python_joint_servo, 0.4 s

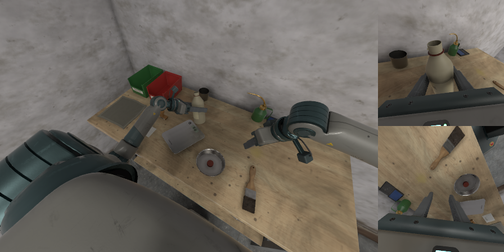R joints 75 30 -82 127 -114 88 -128, 507 -33 224, 22 20 -95, -68 73 0, 52. L joints 7 27 4 106 -114 59 -16, 657 284 140, 70 -57 -42, -45 -82 35, 65. Torso joints 908. Camera 120 40 725, 52 32 -79, 52 -85 0
right.servo_j([1.312, 0.515, -1.424, 2.219, -1.989, 1.533, -2.232])
right.gripper.move(0.052)
left.servo_j([0.124, 0.469, 0.072, 1.843, -1.988, 1.024, -0.279])
left.gripper.move(0.065)
torso.move(0.908)

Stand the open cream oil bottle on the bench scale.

left.servo_j([-0.063, 0.580, 0.115, 1.974, -1.844, 0.971, -0.628])
left.gripper.move(0.060)
